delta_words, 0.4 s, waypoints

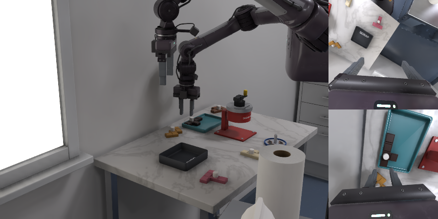R 97 670 1891, 0 100 1, 93 0 -37, 36. L 6 365 1375, 0 100 0, -19 0 -98, 110. Base. Camera 743, 0 33 94, 100 0 0

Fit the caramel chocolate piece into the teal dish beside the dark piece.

R left 63 down 8 near 67 ccw 3 L left 1 down 1 near 1 tipaway 0 B500500500
